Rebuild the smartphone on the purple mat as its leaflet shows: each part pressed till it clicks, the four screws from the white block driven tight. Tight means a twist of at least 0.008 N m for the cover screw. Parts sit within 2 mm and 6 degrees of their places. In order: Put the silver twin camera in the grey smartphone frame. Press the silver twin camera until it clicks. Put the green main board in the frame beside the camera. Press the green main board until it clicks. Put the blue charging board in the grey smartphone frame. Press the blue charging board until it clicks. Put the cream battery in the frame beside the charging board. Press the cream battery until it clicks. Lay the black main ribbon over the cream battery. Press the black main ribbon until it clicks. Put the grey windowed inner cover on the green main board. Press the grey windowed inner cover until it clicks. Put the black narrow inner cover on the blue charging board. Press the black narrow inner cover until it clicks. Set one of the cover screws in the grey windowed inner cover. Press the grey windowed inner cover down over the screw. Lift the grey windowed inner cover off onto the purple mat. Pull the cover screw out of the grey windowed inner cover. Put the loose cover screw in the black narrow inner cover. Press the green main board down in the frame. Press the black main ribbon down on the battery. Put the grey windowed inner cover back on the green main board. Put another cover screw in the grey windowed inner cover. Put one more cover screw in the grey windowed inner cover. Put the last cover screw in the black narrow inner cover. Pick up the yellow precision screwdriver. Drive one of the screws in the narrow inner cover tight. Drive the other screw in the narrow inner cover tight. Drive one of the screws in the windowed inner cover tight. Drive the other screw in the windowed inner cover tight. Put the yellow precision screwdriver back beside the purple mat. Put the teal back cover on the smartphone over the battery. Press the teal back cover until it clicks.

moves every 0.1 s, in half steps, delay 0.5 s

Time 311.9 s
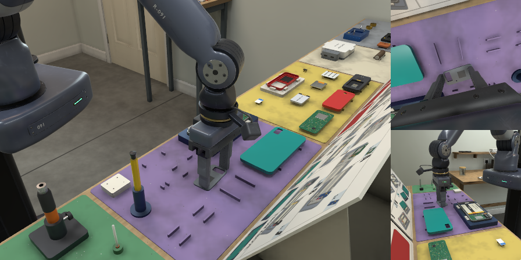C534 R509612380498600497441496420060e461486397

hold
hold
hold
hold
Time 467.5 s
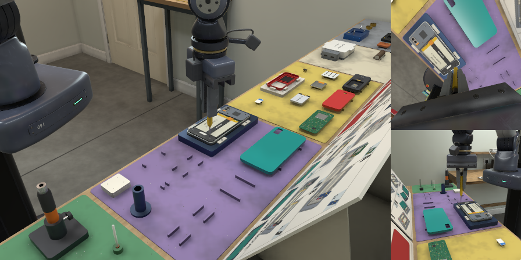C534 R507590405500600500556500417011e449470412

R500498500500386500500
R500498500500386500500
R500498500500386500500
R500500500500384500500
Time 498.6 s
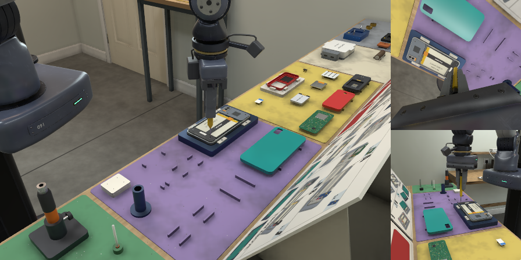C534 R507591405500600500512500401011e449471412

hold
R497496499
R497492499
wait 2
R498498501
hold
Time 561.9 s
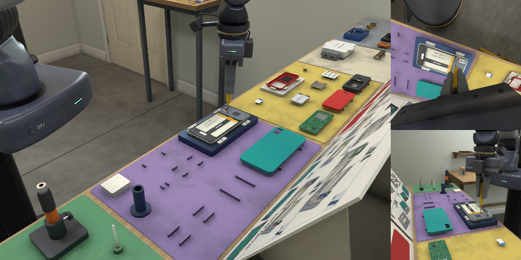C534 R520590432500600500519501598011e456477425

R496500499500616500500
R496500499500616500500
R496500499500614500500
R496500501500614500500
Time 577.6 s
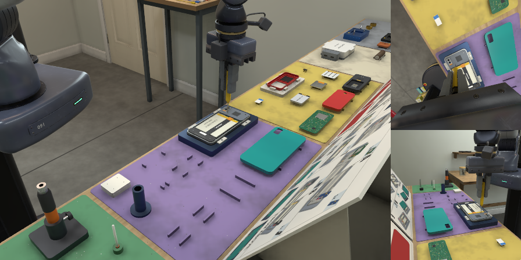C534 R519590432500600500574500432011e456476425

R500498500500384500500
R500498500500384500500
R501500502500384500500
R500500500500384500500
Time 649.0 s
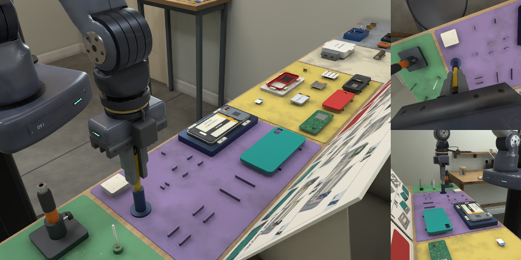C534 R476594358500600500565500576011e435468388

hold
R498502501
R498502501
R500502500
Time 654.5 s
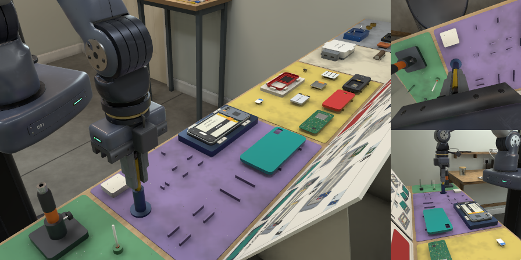C534 R476596358500600499564500577011e436469387

hold
R506502498
hold
R505502496
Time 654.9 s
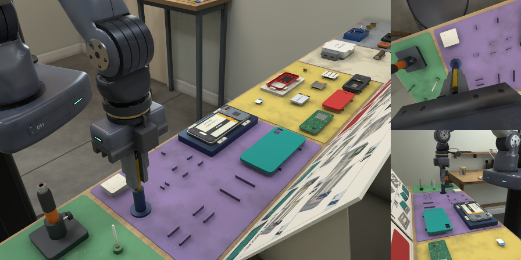C534 R476596358499600499564501577011e436469388

R503502495
R501502496500500500500
R499500498
R499500498498500501500
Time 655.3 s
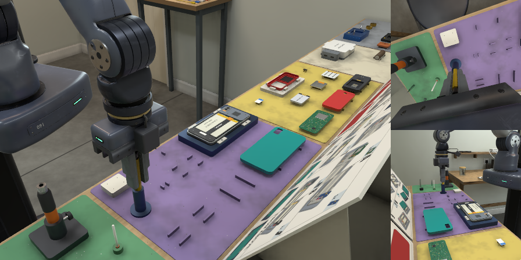C534 R476596358499600500564501577011e437469387

hold
R501498496
R500496494
R500494494
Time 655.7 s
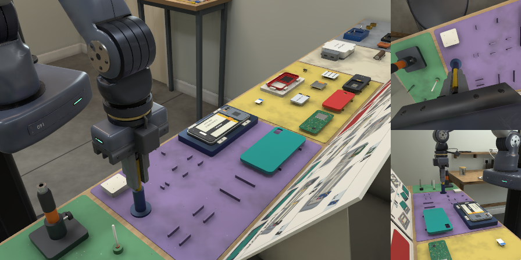C534 R476596358498600501564500577011e437469387

hold
R500496494
R500500494
R500502494
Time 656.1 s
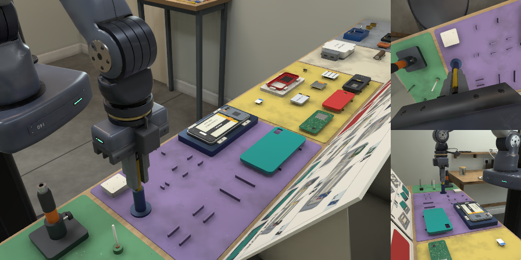C534 R476596357498600501564501577011e437469387

R500504494
R499504496
R499502498
R498500501
hold
R499502503
hold
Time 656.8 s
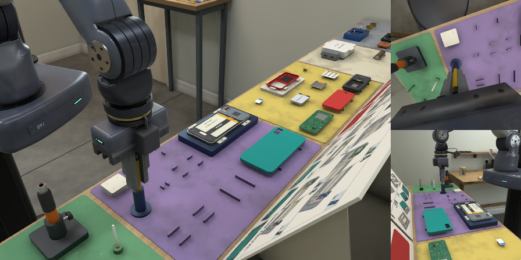C534 R476596357498600501564500577011e437469387

hold
hold
hold
R496502501
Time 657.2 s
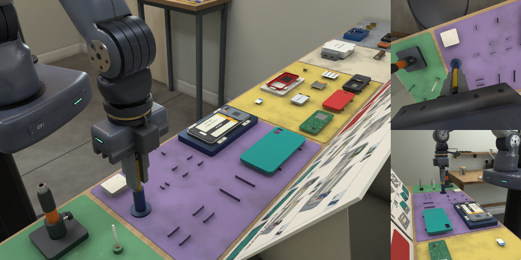C534 R476596358498600500564501577011e437469387

hold
R494500502
R493502504
hold
R496502506
R494502508
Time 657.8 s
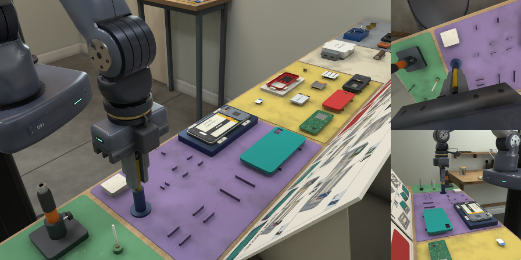C534 R476596358499600500564501577011e437469387

hold
R496502506
R497502505
R499504503
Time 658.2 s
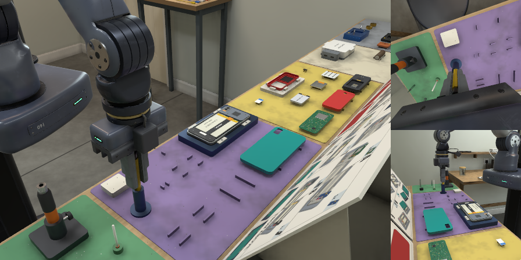C534 R476596358499600499564501577011e436469387

R498502501
hold
R498502501
hold
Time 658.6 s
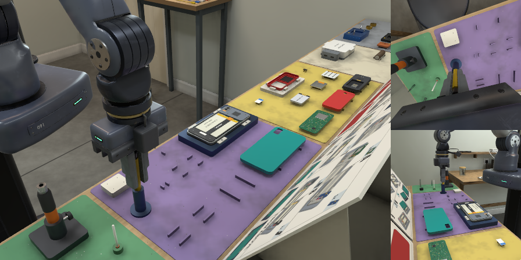C534 R476596358499600499564502577011e436469388

R499502498
hold
R498502501500502500500
R498502501500504500500
hold
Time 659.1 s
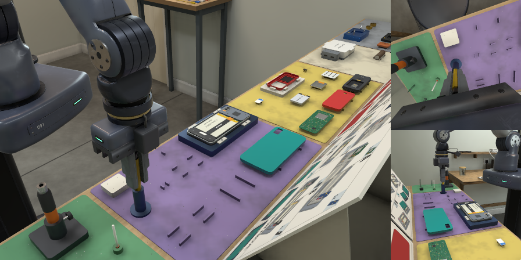C534 R476596358498600500564501577011e436469387

R499502503500496500500
R498502501500492500500
R498502501500496500500
R498502501500504500500
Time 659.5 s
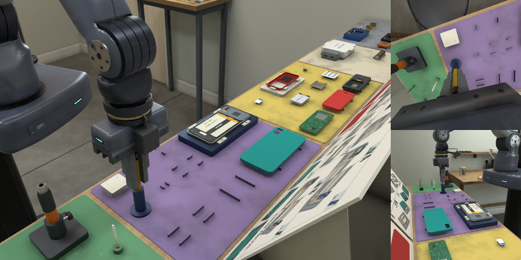C534 R476596358498600500565501576011e437469387

R498502501500508500500
hold
R498502501500498500500
R498502501500494500500
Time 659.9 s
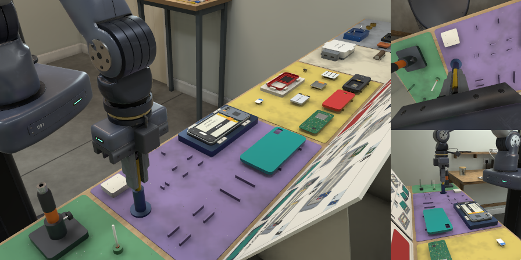C534 R476596358498600500563501578011e437469387

R497502499500494500500
R498502501500500500500
R496502501500506500500
R498500501500506500500
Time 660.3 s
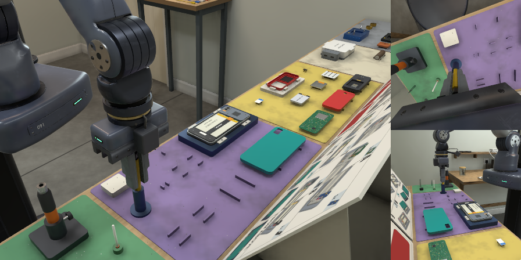C534 R476596358498600500565501576011e437469387

R499502503501500502500
R499502503501494502500
R497502503500494500500
R499502503502500499500
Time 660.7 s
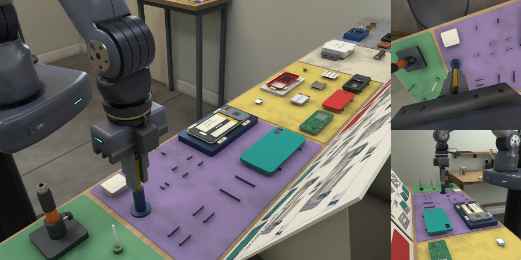C534 R476596358499600500564501577011e436469387

R499502503502506499500
R501502502500508500500
R500502500500502500500
R500502500502494499500
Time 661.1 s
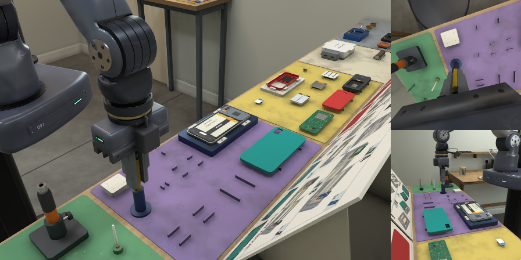C534 R476596358498600500563502577011e437469387

R502502499502492499500
R500502500500498500500
R499502498500504500500
R497500499499508498500
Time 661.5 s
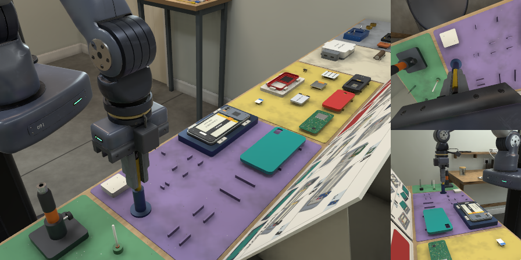C534 R476596358498600499566502575011e437469387

R497500499499504498500
R497502499500496500500
R496502499500492500500
hold
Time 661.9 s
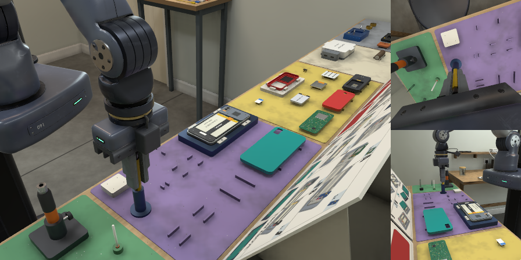C534 R476596358498600500564501577011e437469387

R496502501498502501500
R497502503499508503500
hold
R495502504501498502500
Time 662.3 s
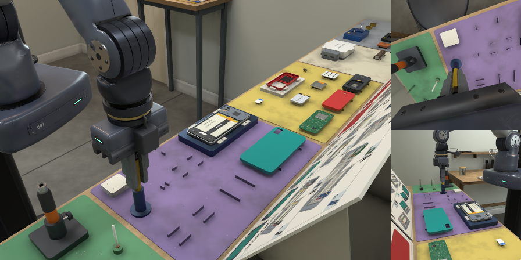C534 R476596358498600501564501577011e437469387

R497502505503494501500
R499502504503494501500
R499502504503500501500
R499502504502506499500
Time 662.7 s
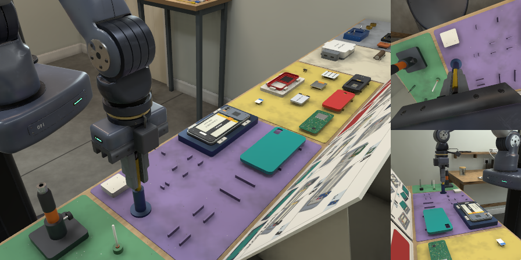C534 R476596358499600499566501575011e436469387

R499502504502506499500
R503502501
R503502501502496499500
R503502501502492499500
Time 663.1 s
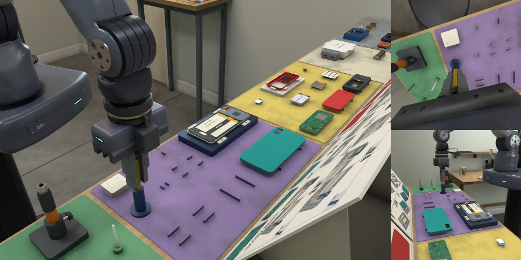C534 R476596358498600499563502577011e437469387

R502502499499498498500
R502502499499506498500
R499502498499508498500
R501500496499502498500
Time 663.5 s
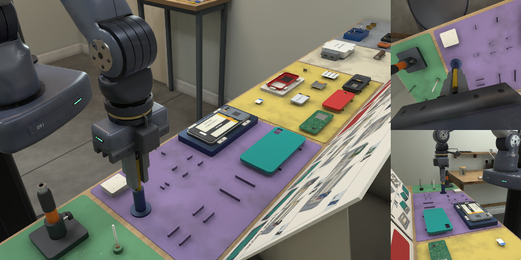C534 R476596358498600500565502576011e437469387

R498500494500494500500
R497502497500492500500
hold
R495502497498504501500
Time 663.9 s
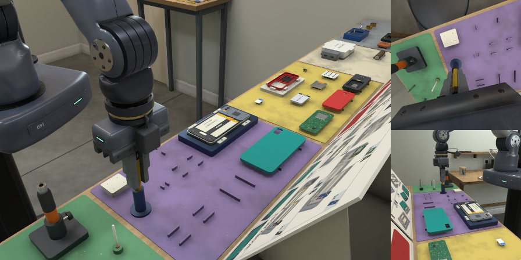C534 R476596358498600500565502576011e437469387

R493500498498508501500
hold
R493502498500498500500
R494502500500494500500
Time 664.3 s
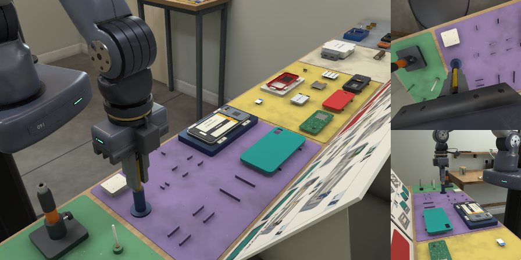C534 R476596357498600501563501578011e437469387

R494502502
R497502503503498501500
R497500503503500501500
R499498503
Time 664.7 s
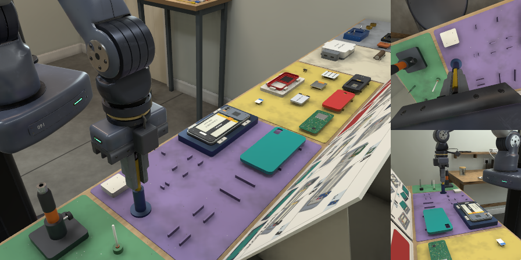C534 R476596357499600500565501576011e436469387

R499496503
hold
R498500501
hold
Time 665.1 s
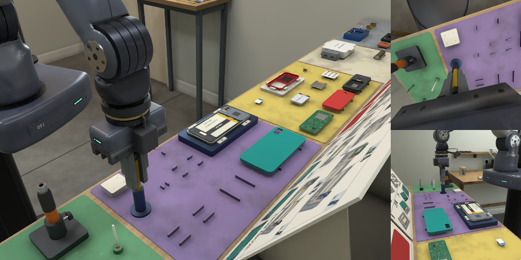C534 R476596357500600501563500577011e436469387

R499502503
R499504503
hold
R498502501
hold
R499502503500498500500
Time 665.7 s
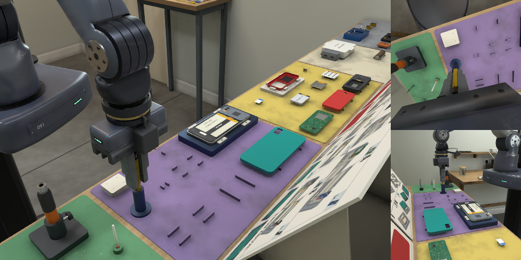C534 R476596358499600501564500577011e436469387

R499502504500502500500
R499502504500506500500
R502502506502506499500
R502502506502502499500
R503502508502496499500
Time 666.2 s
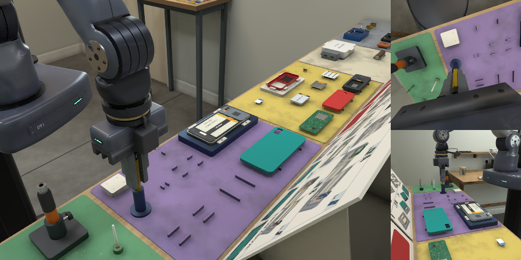C534 R476596358499600501563500577011e436469387

R502500506502494499500
R501496504
R501496502
hold
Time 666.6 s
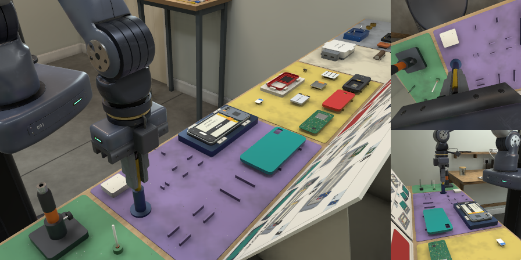C534 R476596358499600500566501576011e436469387

R499496503
hold
hold
R498500501500500500500
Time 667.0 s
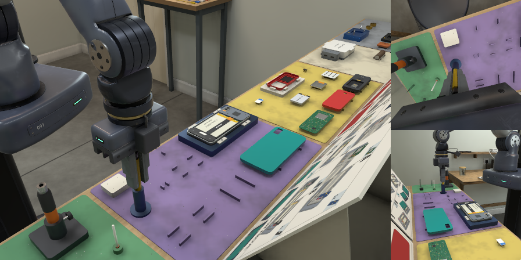C534 R476596358498600500563501577011e437469387

hold
hold
hold
R498498501500500500529
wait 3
R500500500
